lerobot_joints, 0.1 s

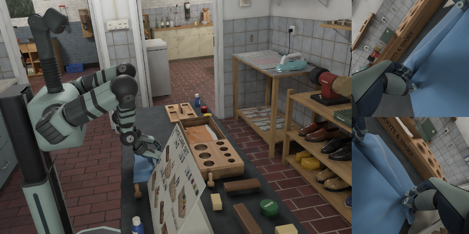R joints 119 12 38 133 51 40 21, 418 -126 36, 0 0 -100, 100 -2 0, 0, tips 14 36 105, 19 45 106, 2 40 104, -10 38 102. L joints 111 -8 42 125 64 44 42, 418 52 13, 13 0 -99, -99 3 -13, 21, tips 11 -36 104, 17 -70 105, 4 -70 105, -10 -71 102. Torso joints 703. Base. Camera 359 -1210 728, 14 91 -39, 98 -19 -8
{"right_j1.pos": 119.3, "right_j2.pos": 12.4, "right_j3.pos": 38.2, "right_j4.pos": 132.6, "right_j5.pos": 50.8, "right_j6.pos": 39.7, "right_j7.pos": 20.6, "right_grip.pos": 0, "right_thumb_x.pos": 13.9, "right_thumb_y.pos": 36.0, "right_thumb_z.pos": 105.0, "right_index_x.pos": 18.8, "right_index_y.pos": 45.0, "right_index_z.pos": 106.4, "right_middle_x.pos": 1.8, "right_middle_y.pos": 40.4, "right_middle_z.pos": 104.0, "right_ring_x.pos": -10.2, "right_ring_y.pos": 37.9, "right_ring_z.pos": 102.3, "left_j1.pos": 111.3, "left_j2.pos": -8.5, "left_j3.pos": 42.1, "left_j4.pos": 125.3, "left_j5.pos": 64.5, "left_j6.pos": 44.4, "left_j7.pos": 41.9, "left_grip.pos": 26, "left_thumb_x.pos": 11.0, "left_thumb_y.pos": -36.5, "left_thumb_z.pos": 103.6, "left_index_x.pos": 17.1, "left_index_y.pos": -69.7, "left_index_z.pos": 104.9, "left_middle_x.pos": 3.7, "left_middle_y.pos": -70.1, "left_middle_z.pos": 105.0, "left_ring_x.pos": -10.2, "left_ring_y.pos": -70.7, "left_ring_z.pos": 101.8, "t1.pos": 702.8, "forward.pos": 0.0, "left.pos": 0.0, "turn_left.pos": 0.0}

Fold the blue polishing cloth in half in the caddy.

{"right_j1.pos": 119.3, "right_j2.pos": 12.3, "right_j3.pos": 38.2, "right_j4.pos": 132.6, "right_j5.pos": 50.8, "right_j6.pos": 39.7, "right_j7.pos": 20.7, "right_grip.pos": 0, "right_thumb_x.pos": 17.0, "right_thumb_y.pos": 70.3, "right_thumb_z.pos": 85.0, "right_index_x.pos": 15.0, "right_index_y.pos": 21.7, "right_index_z.pos": 94.6, "right_middle_x.pos": 4.0, "right_middle_y.pos": 33.1, "right_middle_z.pos": 99.6, "right_ring_x.pos": -10.2, "right_ring_y.pos": 38.6, "right_ring_z.pos": 102.3, "left_j1.pos": 110.6, "left_j2.pos": -11.1, "left_j3.pos": 41.6, "left_j4.pos": 126.5, "left_j5.pos": 68.2, "left_j6.pos": 46.0, "left_j7.pos": 48.0, "left_grip.pos": 30, "left_thumb_x.pos": 10.3, "left_thumb_y.pos": -33.3, "left_thumb_z.pos": 104.5, "left_index_x.pos": 17.2, "left_index_y.pos": -69.6, "left_index_z.pos": 105.0, "left_middle_x.pos": 3.7, "left_middle_y.pos": -70.2, "left_middle_z.pos": 105.0, "left_ring_x.pos": -10.2, "left_ring_y.pos": -70.7, "left_ring_z.pos": 101.7, "t1.pos": 702.8, "forward.pos": 0.0, "left.pos": 0.0, "turn_left.pos": 0.0}
